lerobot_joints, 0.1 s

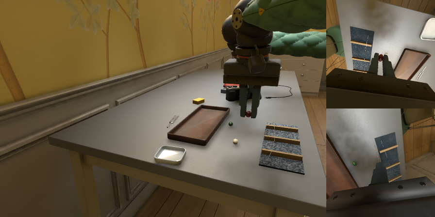R joints 95 20 -85 104 116 -93 7, 609 117 110, -33 6 -94, -92 18 34, 0. L joints 125 61 -117 121 110 -81 -45, 638 290 115, -2 -10 -99, 98 -18 0, 13. Torso joints 461. Camera 666 814 291, 32 -90 -31, -95 -32 -4
{"right_j1.pos": 94.9, "right_j2.pos": 19.7, "right_j3.pos": -84.6, "right_j4.pos": 104.3, "right_j5.pos": 115.6, "right_j6.pos": -93.3, "right_j7.pos": 7.4, "right_grip.pos": 0, "left_j1.pos": 124.8, "left_j2.pos": 60.7, "left_j3.pos": -117.4, "left_j4.pos": 121.0, "left_j5.pos": 109.6, "left_j6.pos": -80.7, "left_j7.pos": -45.2, "left_grip.pos": 11, "t1.pos": 460.6}

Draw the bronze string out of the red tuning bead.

{"right_j1.pos": 95.2, "right_j2.pos": 22.8, "right_j3.pos": -84.8, "right_j4.pos": 106.9, "right_j5.pos": 116.1, "right_j6.pos": -93.4, "right_j7.pos": 6.9, "right_grip.pos": 0, "left_j1.pos": 124.8, "left_j2.pos": 60.7, "left_j3.pos": -117.5, "left_j4.pos": 121.0, "left_j5.pos": 109.6, "left_j6.pos": -80.7, "left_j7.pos": -45.3, "left_grip.pos": 8, "t1.pos": 461.2}
